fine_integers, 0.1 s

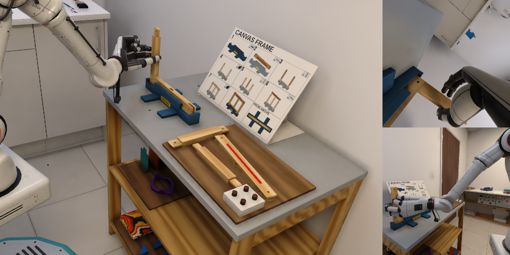R 752 43 151, 95 -30 2, 30 96 -1, 42, tips 21 34 177, 34 98 178, 9 98 177, -14 57 93, -31 57 82. Base. Camera -251 -862 671, 70 48 -52, 61 -79 10
75175,4299,15103,2247,15402,-2463,4236,2129,3449,17675,3402,9837,17799,857,9792,17742,-1407,5749,9278,-3109,5683,8150,0,0,0

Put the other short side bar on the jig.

75169,4369,15104,2247,15401,-2462,4247,2139,3390,17676,3399,9854,17797,855,9783,17746,-1406,5746,9380,-3003,5622,8372,0,17,0
